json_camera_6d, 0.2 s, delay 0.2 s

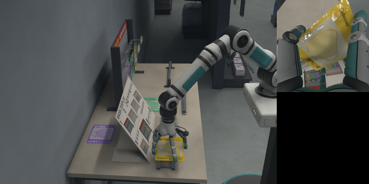R 142 259 1525, 4 87 49, -99 -1 10, 143, tips 0 -81 147, 107 -34 135, 46 64 147, -47 64 147, -108 -35 133. Base. Camera 1057, -5 -88 -48
{"arm": {"position": [0.142, 0.259, 1.525], "rotation": [-0.095, 0.490, -0.866, -0.995, -0.009, 0.104], "gripper": 0.143, "thumb": [0.000, -0.081, 0.147], "index": [0.107, -0.034, 0.135], "middle": [0.046, 0.064, 0.147], "ring": [-0.047, 0.064, 0.147], "little": [-0.108, -0.035, 0.133]}, "base": [0.000, 0.000, 0.000]}

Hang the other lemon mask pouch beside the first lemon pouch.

{"arm": {"position": [0.147, 0.245, 1.516], "rotation": [-0.095, 0.491, -0.866, -0.995, -0.008, 0.104], "gripper": 0.139, "thumb": [0.000, -0.078, 0.148], "index": [0.108, -0.035, 0.134], "middle": [0.045, 0.060, 0.147], "ring": [-0.046, 0.063, 0.147], "little": [-0.108, -0.035, 0.134]}, "base": [0.000, 0.000, 0.000]}
